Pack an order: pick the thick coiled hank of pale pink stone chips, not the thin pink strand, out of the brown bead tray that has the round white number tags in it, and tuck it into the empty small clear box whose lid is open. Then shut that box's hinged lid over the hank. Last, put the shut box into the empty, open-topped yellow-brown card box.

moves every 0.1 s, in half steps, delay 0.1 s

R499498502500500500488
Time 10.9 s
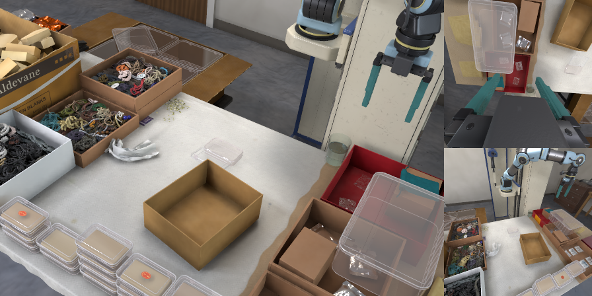C539 R597622449500600500415500552080e563558532

R488502509
R468508518
R444514532
R426520542
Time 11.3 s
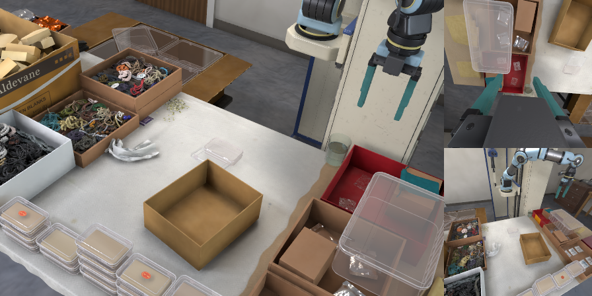C539 R590624452500600500415500552068e558556537

R418524549e445480553
R413526553e444482555
R411524552e450482556
R410526553e455484557
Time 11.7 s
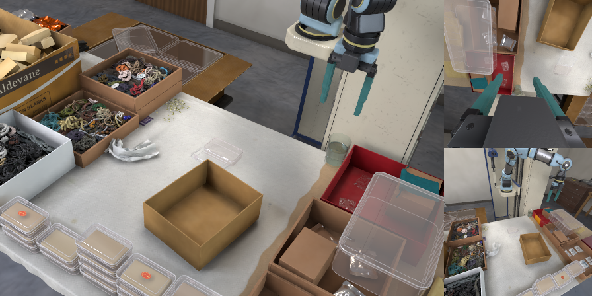C539 R571630463500600500415500552068e547551549

R414526554e457488556
R415524557e460490555
R415524557e466490554
R414526558e467492555
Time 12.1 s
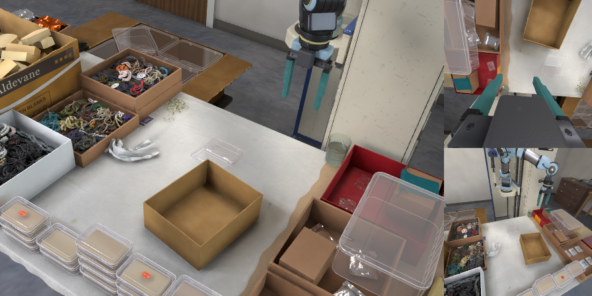C539 R552636476500600500415500552068e538549562

R417524558e468496553
R416524559e468498553
R418524560e472498551
R418526560e474500552
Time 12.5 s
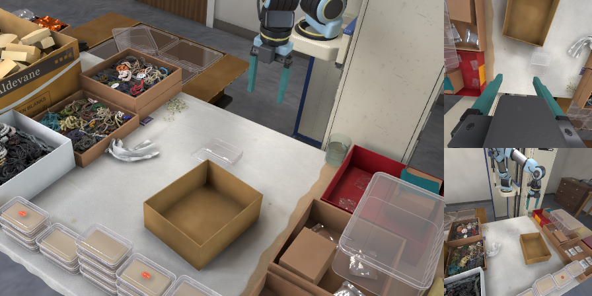C539 R533642489500600500415500552068e531548574

R422524561e475504550
R420526564e474504552
R420524564e475506550
R422524565e476508548
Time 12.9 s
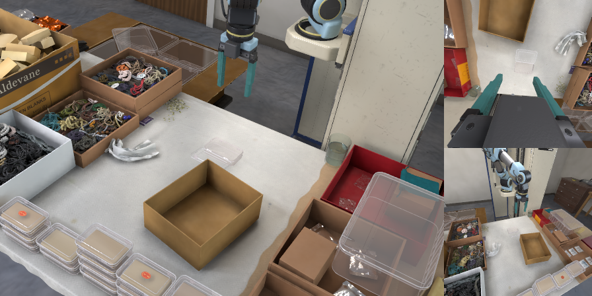C539 R515648503501600500415501552068e525549585

R423524566e479510548
R423524566e479510548
R424526569e479514548
R426526570e479516548
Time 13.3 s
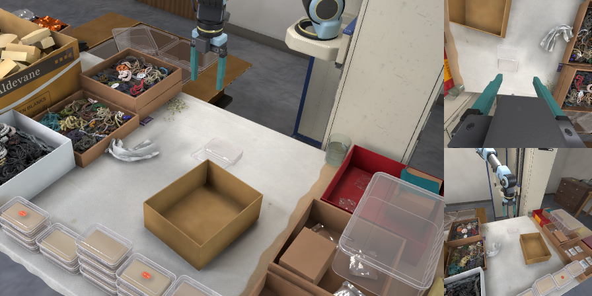C539 R498653517501600500415501552068e520552596

R426524570e480516546
R427524568e481518544
R428526571e481520544
R429524572e482522545
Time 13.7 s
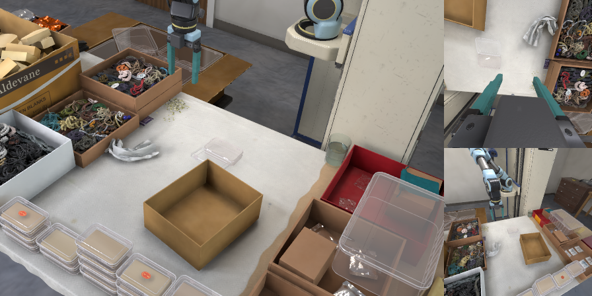C539 R482659533501600500415501552068e516556606

R430524575e482524545
R430524575e483524544
R430524575e482526543
R432526576e483530541
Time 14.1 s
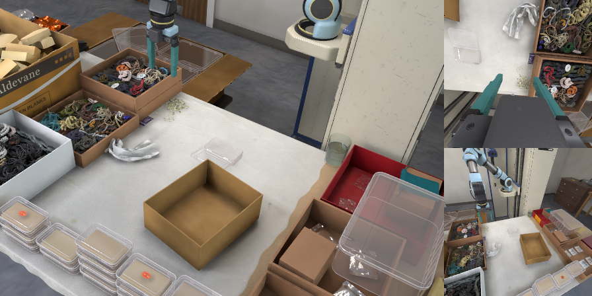C539 R466665550501600500415501552068e512562616

R434526575e485530540
R436524576e485532540
R437524579e486534538
R437526579e487534537
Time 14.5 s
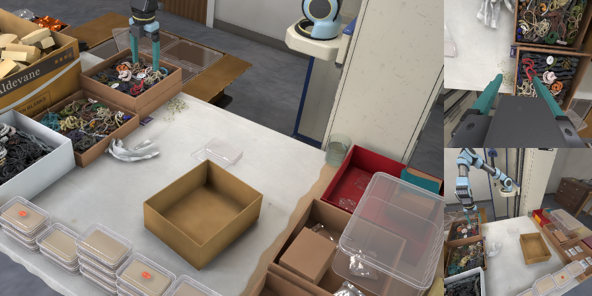C539 R451671567501600500415501552068e508569625

R436526580e486538536
R438526582e485540533
R442524577e487538530
R444522574e487538525
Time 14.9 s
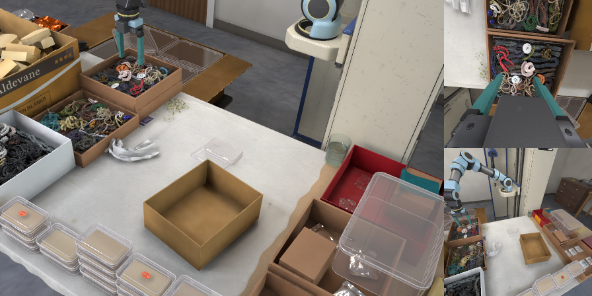C539 R438677584501600499415501552068e505578633

R454520561e489536519
R469514544
R484506523
R493500508
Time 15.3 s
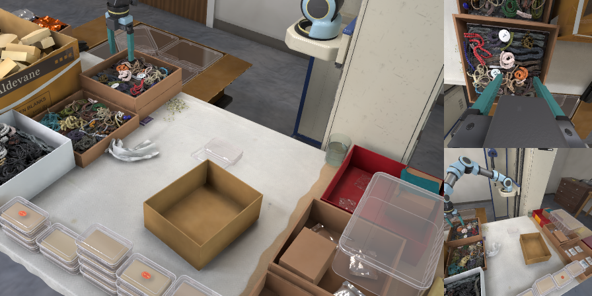C539 R430681595501600500415501552068e503584636

hold
hold
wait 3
R503496499
hold
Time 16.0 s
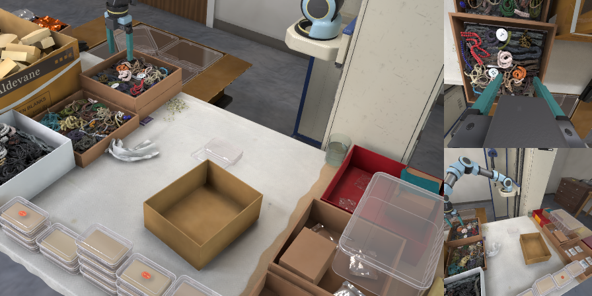C539 R430681595500600500415500552068e503584636

R503496499
hold
hold
R511506486500500500484
R522516471
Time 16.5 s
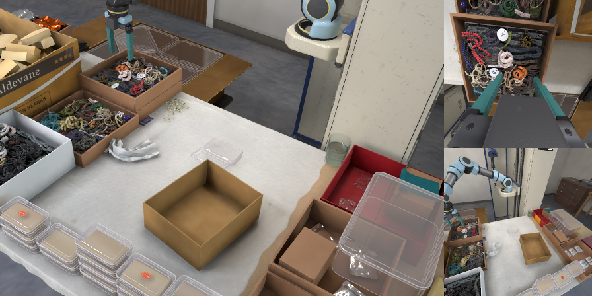C539 R431681593500600500415500552065e503584635

R528522465502500501500
R527526467
R519534476
R508538491
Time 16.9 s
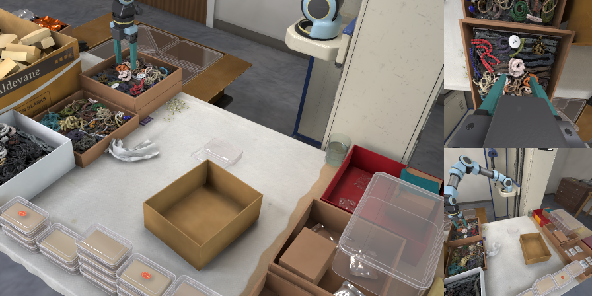C539 R436687587500600501415500552052e502583632

R504534498e491524504
R502526501
R502514501
hold
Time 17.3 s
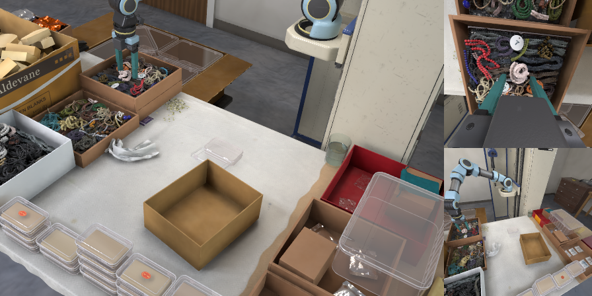C539 R436694586500600500415500552052e501587633

hold
R500500500
hold
R502498501500498500460
R502498501500498500460
R501498498500500500460
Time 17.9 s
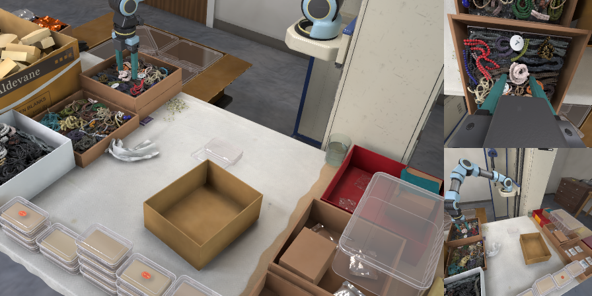C539 R436694586500600501414500552041e501587633

R501498498500500500490
R502498501500500500490
R502498501500500500490
R502498501500500500490
